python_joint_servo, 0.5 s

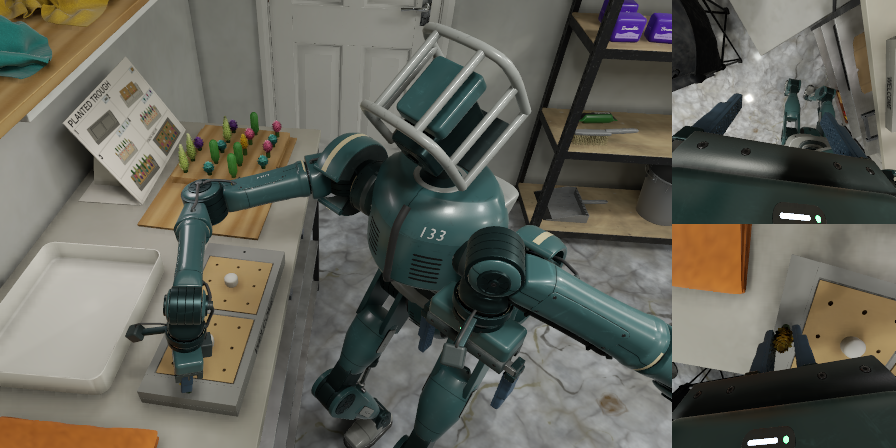R joints 83 32 -81 88 -106 93 -100, 541 -161 84, 15 -8 -99, -43 -90 0, 24. L joints 138 59 -95 111 -52 114 -120, 319 260 352, 0 0 -100, 0 -100 0, 110. Torso joints 363. Base. Camera 727 416 960, -54 -53 -66, -71 70 2
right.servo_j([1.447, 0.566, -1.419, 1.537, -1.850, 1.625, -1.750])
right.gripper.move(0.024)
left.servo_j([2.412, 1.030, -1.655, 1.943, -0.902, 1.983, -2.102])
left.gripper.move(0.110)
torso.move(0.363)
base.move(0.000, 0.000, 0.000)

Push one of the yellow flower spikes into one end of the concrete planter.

right.servo_j([1.439, 0.571, -1.422, 1.543, -1.858, 1.615, -1.747])
right.gripper.move(0.039)
